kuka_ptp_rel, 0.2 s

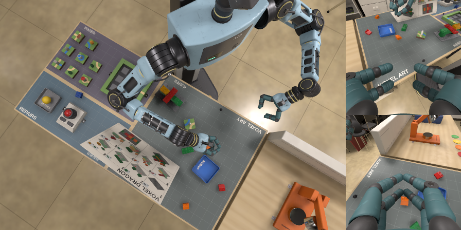R joints -12 50 -6 128 63 -47 71, 453 -172 167, 56 58 -59, 72 -69 0, 0, tips 19 -8 130, 19 7 131, -19 7 130, -19 -7 130. L joints 22 53 -35 113 96 -65 34, 412 102 169, 2 -77 -64, -100 -2 0, 34, tips 19 25 109, 19 -25 110, -19 -25 110, -19 25 110. Torso joints 781. Base. Camera 356 -337 1115, -14 6 -99, 47 88 -1

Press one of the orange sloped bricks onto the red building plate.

R: PTP_REL {A1 -2.28, A2 -4.01, A3 -2.76, A4 -3.47, A5 -6.67, A6 4.14, A7 0.34}
R: GRIP(38.3)
R: SET_thumb({thumb_x 0.0, thumb_y -17.9, thumb_z 1.0})
R: SET_index({index_x 0.0, index_y 19.5, index_z 1.1})
R: SET_middle({middle_x 0.0, middle_y 20.5, middle_z 1.0})
R: SET_ring({ring_x 0.0, ring_y -18.5, ring_z 1.0})
L: GRIP(34.2)
